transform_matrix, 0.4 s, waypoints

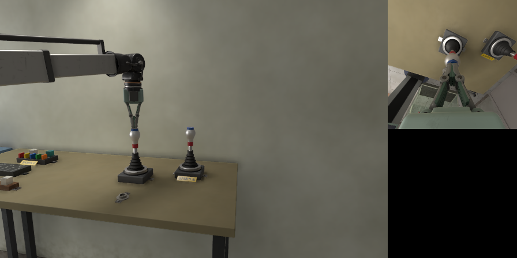R 884 -160 223, 0 0 -100, 58 -81 0, 0. Camera 108 -690 368, 92 34 -18, 35 -94 1
matrix: 0.814 0.580 0.001 0.884 0.580 -0.814 0.000 -0.160 0.001 0.000 -1.000 0.223; gripper: 0.000

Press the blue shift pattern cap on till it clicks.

matrix: 0.820 0.573 -0.001 0.884 0.573 -0.820 0.001 -0.160 0.000 -0.001 -1.000 0.212; gripper: 0.001
